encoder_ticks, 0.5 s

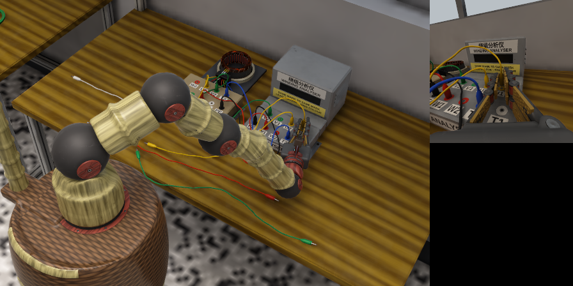R joints 30 69 63 18 127 70 24, 806 -216 82, 95 31 -1, 31 -95 0, 10. Torso joints 395. Base. Camera -552 -735 1511, 57 37 -73, 55 -84 1
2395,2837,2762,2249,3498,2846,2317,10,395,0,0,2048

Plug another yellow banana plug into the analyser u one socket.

2394,2879,2736,2248,3485,2808,2315,0,394,0,0,2048
